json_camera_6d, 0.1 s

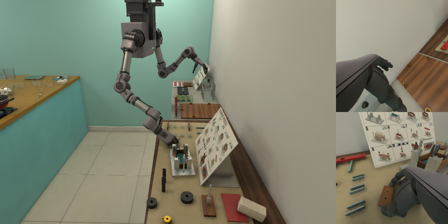R 37 202 1409, 36 54 76, 73 34 -59, 35, tips 16 9 124, 23 75 125, 5 44 66, -12 41 58, -27 39 53. L 290 -363 1889, 0 91 41, -95 -13 28, 96, tips 15 12 123, 26 -105 124, 5 -106 125, -16 -106 122, -40 -102 103. Base. Camera 788, 0 -91 -41
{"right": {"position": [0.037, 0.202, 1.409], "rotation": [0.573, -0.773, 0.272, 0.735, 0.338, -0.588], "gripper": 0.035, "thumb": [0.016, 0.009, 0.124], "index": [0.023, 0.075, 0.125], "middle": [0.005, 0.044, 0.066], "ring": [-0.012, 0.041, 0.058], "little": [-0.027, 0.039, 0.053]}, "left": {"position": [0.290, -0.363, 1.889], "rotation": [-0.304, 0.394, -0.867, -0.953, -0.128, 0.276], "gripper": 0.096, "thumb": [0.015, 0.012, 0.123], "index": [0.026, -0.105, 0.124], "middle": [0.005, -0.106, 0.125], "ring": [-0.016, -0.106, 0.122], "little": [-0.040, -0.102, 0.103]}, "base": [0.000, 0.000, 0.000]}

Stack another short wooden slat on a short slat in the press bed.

{"right": {"position": [0.037, 0.200, 1.409], "rotation": [0.571, -0.773, 0.276, 0.736, 0.333, -0.590], "gripper": 0.020, "thumb": [0.015, 0.028, 0.122], "index": [0.022, 0.059, 0.122], "middle": [0.005, 0.044, 0.064], "ring": [-0.012, 0.042, 0.056], "little": [-0.027, 0.040, 0.051]}, "left": {"position": [0.290, -0.363, 1.889], "rotation": [-0.304, 0.394, -0.867, -0.953, -0.128, 0.276], "gripper": 0.096, "thumb": [0.015, 0.012, 0.123], "index": [0.026, -0.105, 0.124], "middle": [0.005, -0.106, 0.125], "ring": [-0.016, -0.106, 0.122], "little": [-0.040, -0.102, 0.103]}, "base": [0.000, 0.000, 0.000]}
